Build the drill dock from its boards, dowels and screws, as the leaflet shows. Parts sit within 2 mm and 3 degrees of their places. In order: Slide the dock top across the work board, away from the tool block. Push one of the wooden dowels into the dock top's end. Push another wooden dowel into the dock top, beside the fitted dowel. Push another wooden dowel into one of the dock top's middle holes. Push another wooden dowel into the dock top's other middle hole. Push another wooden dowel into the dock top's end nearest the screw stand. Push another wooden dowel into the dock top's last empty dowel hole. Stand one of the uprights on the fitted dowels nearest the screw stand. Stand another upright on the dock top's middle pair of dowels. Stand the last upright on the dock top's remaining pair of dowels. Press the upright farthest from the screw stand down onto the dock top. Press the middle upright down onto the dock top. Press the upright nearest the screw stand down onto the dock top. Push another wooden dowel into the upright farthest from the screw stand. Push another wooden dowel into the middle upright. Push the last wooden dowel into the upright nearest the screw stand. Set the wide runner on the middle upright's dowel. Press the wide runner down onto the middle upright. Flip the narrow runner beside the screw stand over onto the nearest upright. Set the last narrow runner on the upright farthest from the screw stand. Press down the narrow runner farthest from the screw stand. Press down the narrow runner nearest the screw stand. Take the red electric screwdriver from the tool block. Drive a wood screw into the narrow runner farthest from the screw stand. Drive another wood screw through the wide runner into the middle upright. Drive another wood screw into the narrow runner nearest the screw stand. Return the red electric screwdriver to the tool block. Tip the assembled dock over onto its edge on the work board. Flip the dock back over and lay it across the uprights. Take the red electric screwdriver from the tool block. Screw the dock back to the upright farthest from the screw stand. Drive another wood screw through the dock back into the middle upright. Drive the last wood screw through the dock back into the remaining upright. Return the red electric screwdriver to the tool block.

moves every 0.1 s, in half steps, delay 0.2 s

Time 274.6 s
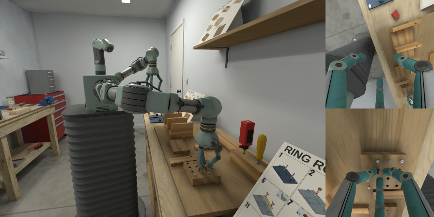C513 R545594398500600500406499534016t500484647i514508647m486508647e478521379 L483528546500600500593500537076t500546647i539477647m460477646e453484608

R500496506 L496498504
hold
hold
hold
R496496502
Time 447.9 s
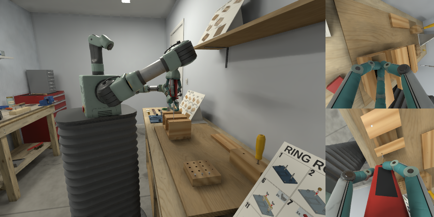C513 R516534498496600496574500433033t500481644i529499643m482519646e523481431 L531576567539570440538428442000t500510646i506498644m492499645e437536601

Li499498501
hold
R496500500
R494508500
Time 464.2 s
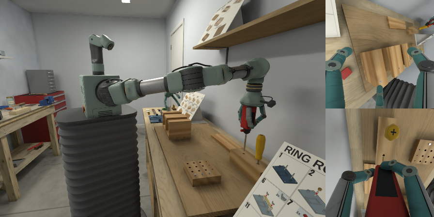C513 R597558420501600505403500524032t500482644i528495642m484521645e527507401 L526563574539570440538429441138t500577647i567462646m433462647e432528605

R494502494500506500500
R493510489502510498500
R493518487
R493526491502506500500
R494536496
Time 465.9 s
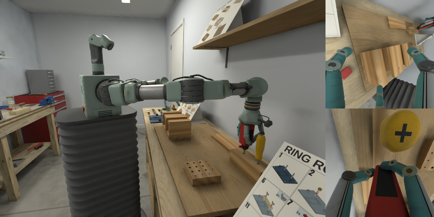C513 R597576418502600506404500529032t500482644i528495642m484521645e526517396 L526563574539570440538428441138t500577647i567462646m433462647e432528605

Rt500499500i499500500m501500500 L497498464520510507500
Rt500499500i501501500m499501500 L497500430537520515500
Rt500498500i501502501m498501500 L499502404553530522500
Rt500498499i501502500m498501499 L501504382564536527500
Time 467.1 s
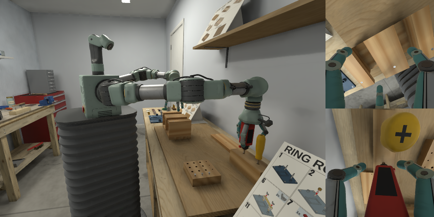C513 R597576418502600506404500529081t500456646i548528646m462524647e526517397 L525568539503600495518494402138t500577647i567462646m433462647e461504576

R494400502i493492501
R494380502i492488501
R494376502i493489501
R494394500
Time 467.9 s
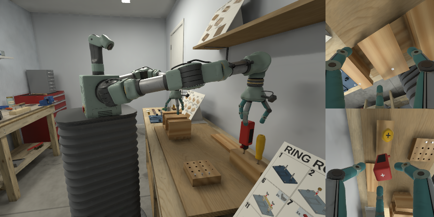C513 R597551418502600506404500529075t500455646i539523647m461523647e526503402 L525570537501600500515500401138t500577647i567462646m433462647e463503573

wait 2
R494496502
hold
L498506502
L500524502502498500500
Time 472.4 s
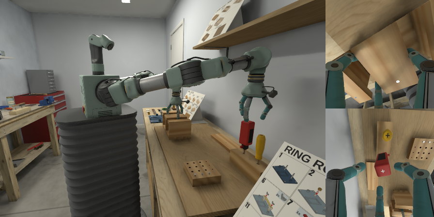C513 R597548418502600506404500529075t500455646i539523647m461523647e526501403 L525581537500600501516501401101t500572646i543469647m459469646e465510572

Lt500458498i491530494m509532493
Li492531494m508533493
Lt500458499i493531495m507533494
Li494532495m506534494
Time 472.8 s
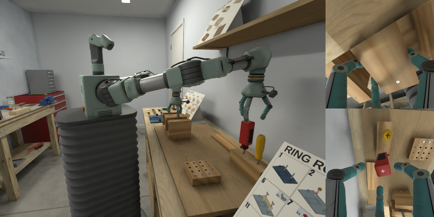C513 R597548418502600506404500529075t500455646i539523647m461523647e526501403 L525581538500600501516501401085t500572645i527470645m475470644e465510572

R483494507 L498490500i495532494m505534493
R467488518 L498478500i496532494m504535493
R441478534498500500500 L498466500i498533494m503535493
R416470548 L496456500i499533494m502536493
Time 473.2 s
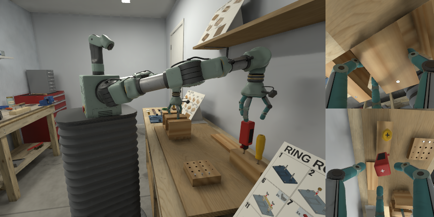C513 R596548418502600506404500529075t500455646i539523647m461523647e526501403 L525581538500600502516502401085t500572645i528471646m475470645e465510572

R395462561498500500500 L494456500i500533494m500536493
R383458568498500502500 L494462500i501533494m499536493
R378456573498500502500 L494474500496500500500
R378456575
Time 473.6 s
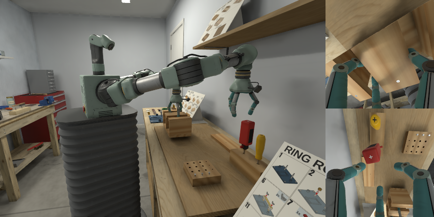C513 R585544426503600505404501529075t500455646i539523647m461523647e521500393 L525576538500600501516501401085t500573645i529472646m475471645e464507572

R380458575498500502500
R380458575496500504500
R378458575
R378456575
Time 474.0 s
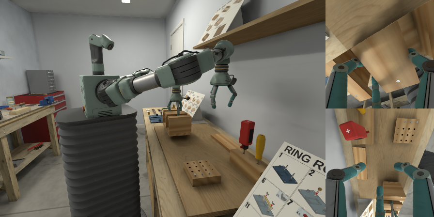C513 R566537438502600503404501529075t500455646i539523647m461523647e518498387 L525575538500600500516500401085t500573645i529472646m475471645e464506572

R378456573498500502500
R378456573498500502500
R387460568496500502500
R406466557
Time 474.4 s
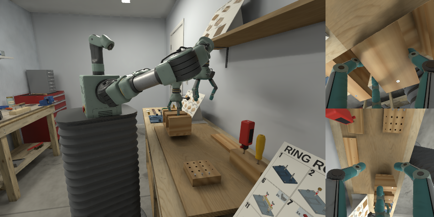C513 R548531450502600501404501529075t500455646i539523647m461523647e517494388 L525575538500600500516500401085t500573645i529472646m475471645e464506572

R431476541
R458484523
hold
L496490500
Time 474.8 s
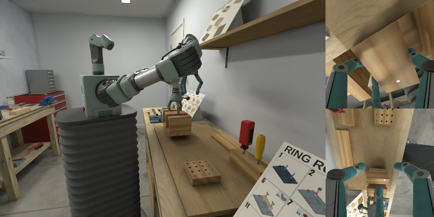C513 R534526460501600500404501529075t500455646i539523647m461523647e519490394 L525575538500600500516500401085t500573645i529472646m475471645e464506572

R494496500500500502500
hold
hold
hold
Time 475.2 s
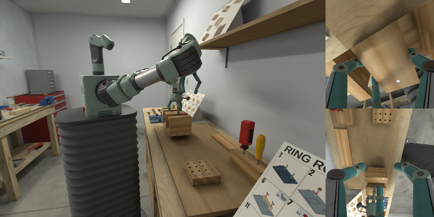C513 R533525460500600500404500530075t500455646i539523647m461523647e519490395 L526575537500600500516500401085t500573645i529472646m475471645e464506572

hold
hold
L494490500
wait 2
R496498502
hold
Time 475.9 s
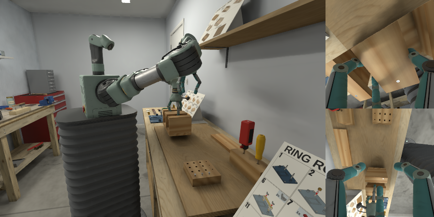C513 R533525460500600500404500529075t500455646i539523647m461523647e519490395 L525575538500600500516500401085t500573645i529472646m475471645e464506572

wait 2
B499498501
B498496501
B497493502
B496492503
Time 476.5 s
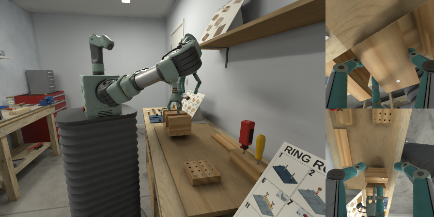C513 R533526460500600500404500529075t500455646i539523647m461523647e519490395 L525575538500600500516500401085t500573645i529472646m475471645e464506572

B496491503
B496491503
B497492503
L496492504 B497494503
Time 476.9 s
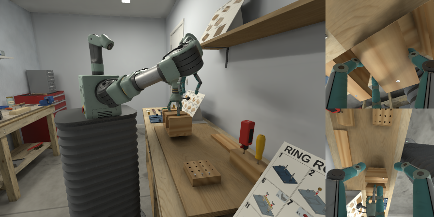C513 R533526457500600500404500529075t500455646i539523647m461523647e520490392 L525575535500600500517500401085t500573645i529472646m475471645e464506569

B498496501
hold
hold
B500499500
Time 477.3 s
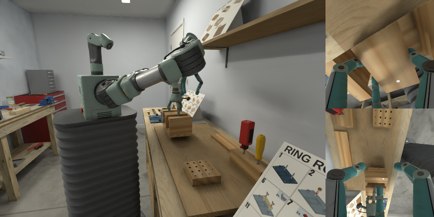C513 R534526456500600500404500528075t500455646i539523647m461523647e521490391 L525575533500600500517500402085t500573645i529472646m475471645e463506567

R496496500
B499499501
B499499501
B499498501
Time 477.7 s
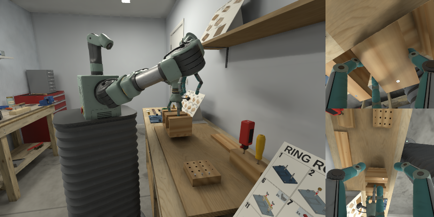C513 R533526456500600500404500528075t500455646i539523647m461523647e521490390 L525575533500600500517500402085t500573645i529472646m475471645e463506566

B499497501
B499497501
B499497501
B499497501
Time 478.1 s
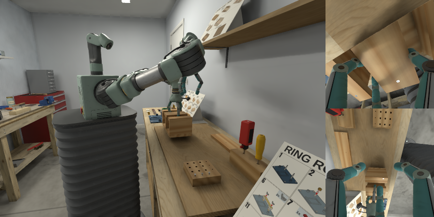C513 R533525455500600500404500528075t500455646i539523647m461523647e521490390 L525575532500600500518500402085t500573645i529472646m475471645e463506565

B498497501
B498497501
B498496501
B498495501
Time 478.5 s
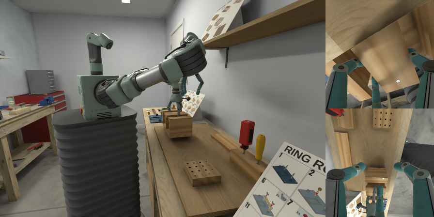C513 R534526454500600500404500528075t500455646i539523647m461523647e522490389 L525575531500600500518500402085t500573645i529472646m475471645e463506564

B498495502
B498496502
B498496502
B498495501
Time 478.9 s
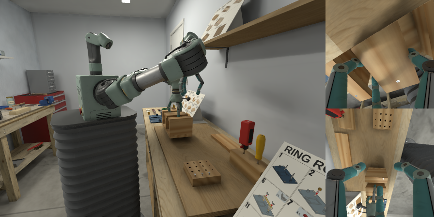C513 R534525452500600500404500527075t500455646i539523647m461523647e522490387 L525575530500600500518500402085t500573645i529472646m475471645e463506562

Lt500455499i502534494m500536493 B498495502
B498495502
B498495502
B498494501
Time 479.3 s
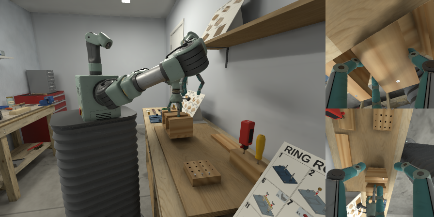C513 R534525451500600500404500527075t500455646i539523647m461523647e523490386 L525575528500600500519500402085t500573645i529472646m475471645e462506561

B497494502
B497495502
B498495502
B498495501
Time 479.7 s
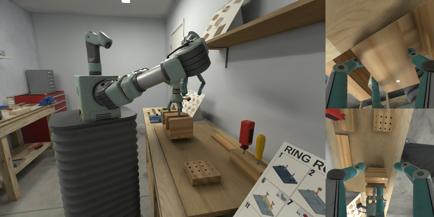C513 R535526449500600500404500526075t500455646i539523647m461523647e523490384 L525575526500600500519500402085t500573645i529472646m475471645e462506559

B498495502
B497495502
B498495502
B498495501
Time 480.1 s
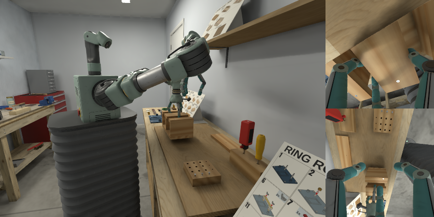C513 R535525448500600500403500526075t500455646i539523647m461523647e524490382 L525575525500600500520500402085t500573645i529472646m475471645e462506557

B498495501
B498495502
B498496502
B498496501
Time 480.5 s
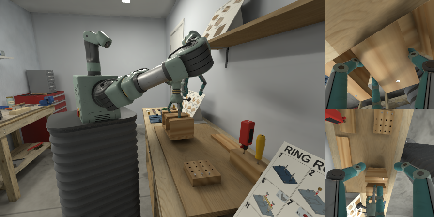C513 R536526446500600500403500525075t500455646i539523647m461523647e525490380 L525575523500600500520500402085t500573645i529472646m475471645e462506555

B498496501
B498496501
B499497501
B499497501
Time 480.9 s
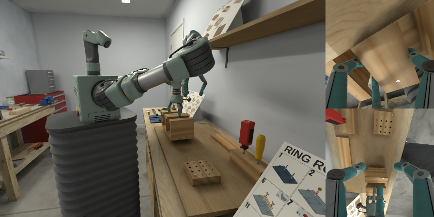C513 R536525445500600500403500525075t500455646i539523647m461523647e525490379 L525575522500600500520500402085t500573645i529472646m475471645e462506553

B499498501
B499498501
B499498501
hold
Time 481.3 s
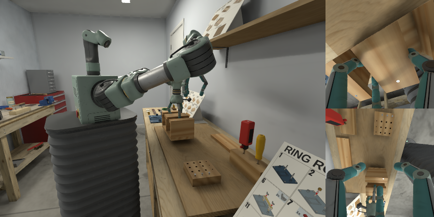C513 R536526444500600500403500525075t500455646i539523647m461523647e526490378 L525575521500600500521500402085t500573645i529472646m475471645e462506552

B499499500
hold
B500499500
hold
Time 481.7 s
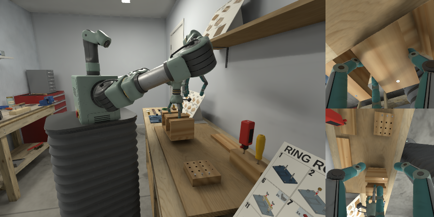C513 R536526443500600500403500524075t500455646i539523647m461523647e526490378 L525575520500600500521500402085t500573645i529472646m475471645e462506551

B499498501
B498497502
B497494502
B497493502
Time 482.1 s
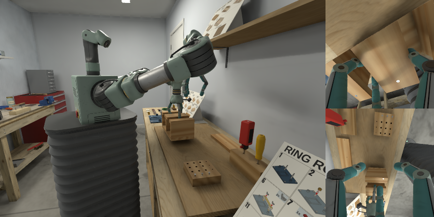C513 R536526443500600500403500524075t500455646i539523647m461523647e526490377 L525575520500600500521500402085t500573645i529472646m475471645e462506551

B496491503
B496491503
B497492503
Lm501536492 B497494502
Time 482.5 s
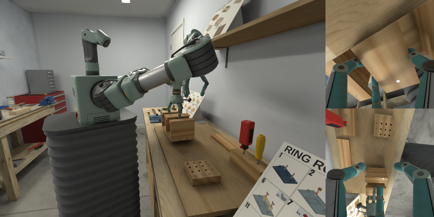C513 R537525440500600500403500524075t500455646i539523647m461523647e527490375 L525575517500600500522500402085t500573645i529472646m475471645e461506548

B498495502
hold
hold
hold
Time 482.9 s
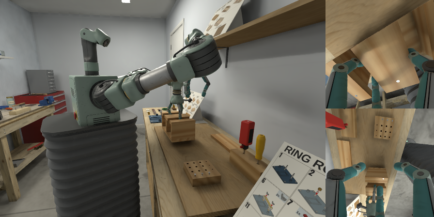C513 R537526438500600500403500523075t500455646i539523647m461523647e528490373 L525575515500600500522500403085t500573645i529472646m475471645e461506546

B500500500
B499499500
hold
B499498501
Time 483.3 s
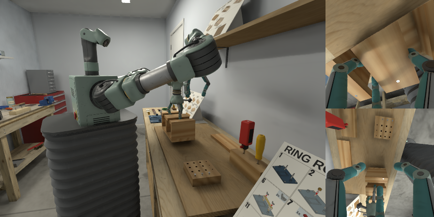C513 R537526439500600500403500523075t500455646i539523647m461523647e528490373 L525575515500600500522500403085t500573645i529472646m475471645e461506546

B499497501
B499497501
B499497501
B499497501
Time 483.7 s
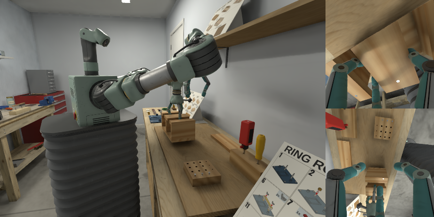C513 R537525438500600500403500523075t500455646i539523647m461523647e528490372 L525575514500600500523500403085t500573645i529472646m475471645e461506545

B498496501
B498496501
B498496501
B498496502
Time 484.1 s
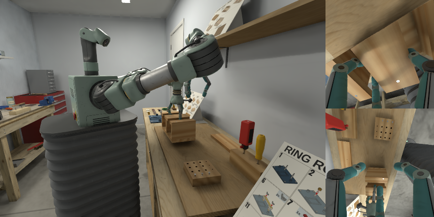C513 R538526437500600500403500523075t500455646i539523647m461523647e529490371 L525575514500600500523500403085t500573645i529472646m475471645e461506543

B498496502
B498496502
B498495501
B498495501
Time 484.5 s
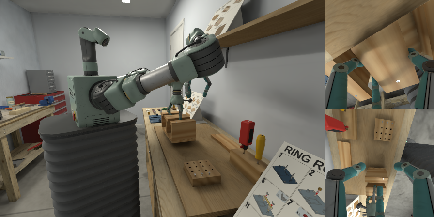C513 R538525435500600500402500522075t500455646i539523647m461523647e529490370 L525575512500600500523500403085t500573645i529472646m475471645e461506542

B498495502
B498495502
B498494502
B497495502
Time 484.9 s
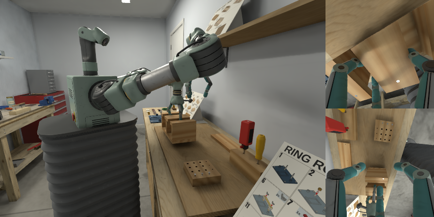C513 R538526434500600500402500522075t500455646i539523647m461523647e530490368 L525575510500600500524500403085t500573645i529472646m475471645e461506540

B497495502
B498495502
B498494501
B498495501
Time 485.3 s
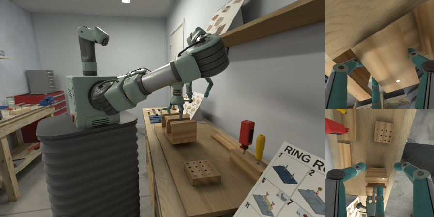C513 R539526432500600500402500521075t500455646i539523647m461523647e531490366 L525575509500600500524500403085t500573645i529472646m475471645e461506538

B497495502
B498495502
B498495502
B498495502
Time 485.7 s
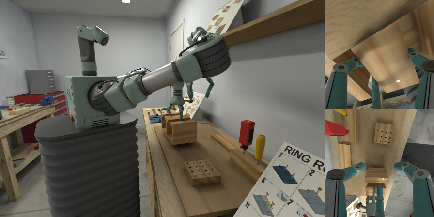C513 R539526430500600500402500521075t500455646i539523647m461523647e532490365 L525575507500600500525500403085t500573645i529472646m475471645e461506536

B497495502
B498495501
B498496501
B498496501
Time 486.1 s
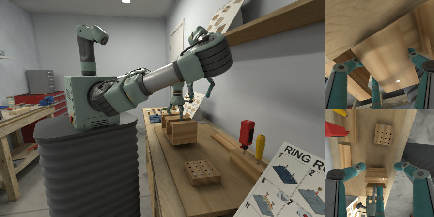C513 R540526429500600500402500520075t500455646i539523647m461523647e532490363 L525575506500600500525500403085t500573645i529472646m475471645e461506534

B498496502
B499497501
B499497501
B499497501
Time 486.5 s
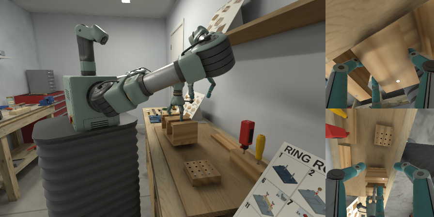C513 R540526428500600500402500520075t500455646i539523647m461523647e533490362 L525575504500600500526500403085t500573645i529472646m475471645e461506532

B499497501
B499498501
B499498501
hold
